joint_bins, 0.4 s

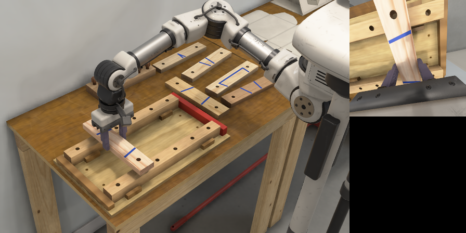R joints 1 107 -100 95 -73 80 90, 617 381 96, 0 0 -100, -1 100 0, 49. Torso joints 615. Base. Camera -199 969 994, 55 -55 -63, -69 -72 4

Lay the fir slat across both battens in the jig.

128 122 122 129 122 121 131 88 128 128 128 128
